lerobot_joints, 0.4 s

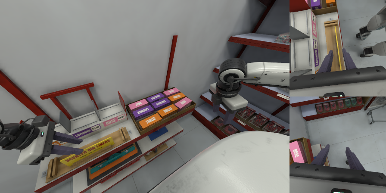R joints 54 111 -58 136 -97 98 142, 212 -507 189, -15 -36 -92, -92 39 0, 63. L joints 58 47 -59 109 -94 82 -37, 434 122 129, 0 -42 -91, -100 2 0, 36. Torso joints 389. Base. Head -30 41. Camera 143 -41 566, 65 -37 -66, -50 -87 0
{"right_j1.pos": 54.4, "right_j2.pos": 110.7, "right_j3.pos": -58.3, "right_j4.pos": 136.0, "right_j5.pos": -97.5, "right_j6.pos": 97.9, "right_j7.pos": 141.5, "right_grip.pos": 49, "left_j1.pos": 58.1, "left_j2.pos": 47.2, "left_j3.pos": -58.9, "left_j4.pos": 108.8, "left_j5.pos": -93.5, "left_j6.pos": 82.1, "left_j7.pos": -36.5, "left_grip.pos": 28, "t1.pos": 389.0, "forward.pos": 0.0, "left.pos": 0.0, "turn_left.pos": 0.0, "pan.pos": -29.8, "tilt.pos": 41.3}

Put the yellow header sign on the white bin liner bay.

{"right_j1.pos": 54.4, "right_j2.pos": 110.6, "right_j3.pos": -58.3, "right_j4.pos": 136.1, "right_j5.pos": -97.5, "right_j6.pos": 97.9, "right_j7.pos": 141.6, "right_grip.pos": 49, "left_j1.pos": 57.4, "left_j2.pos": 47.2, "left_j3.pos": -59.3, "left_j4.pos": 108.7, "left_j5.pos": -94.3, "left_j6.pos": 81.5, "left_j7.pos": -36.7, "left_grip.pos": 28, "t1.pos": 389.1, "forward.pos": -0.2, "left.pos": 0.0, "turn_left.pos": 0.0, "pan.pos": -29.7, "tilt.pos": 41.3}
